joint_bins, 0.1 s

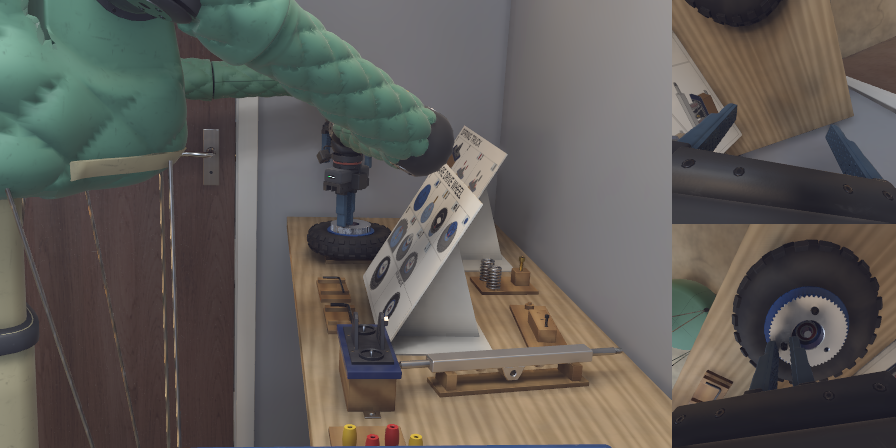R joints 60 -2 -84 71 60 -86 143, 738 277 93, 0 0 -100, 95 32 0, 15. L joints 52 47 -50 76 63 -92 44, 886 488 181, 0 0 -100, -41 91 0, 110. Torso joints 922. Base. Camera -413 -1347 591, 55 80 -25, 83 -56 3

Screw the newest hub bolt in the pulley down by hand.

131 128 124 128 132 130 90 35 128 128 128 128 128 128 128 255 128 128 128 128
